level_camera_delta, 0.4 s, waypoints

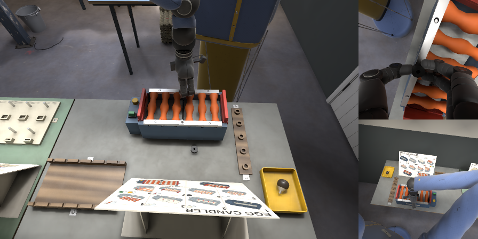R 7 621 569, 0 100 0, 23 0 -97, 16, tips 0 -23 158, 15 15 160, -15 17 159. Base. Camera 1570, -2 83 56, 100 2 0

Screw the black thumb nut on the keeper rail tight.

R499499499500497500502t500498500i500502500m500502500 B500500500
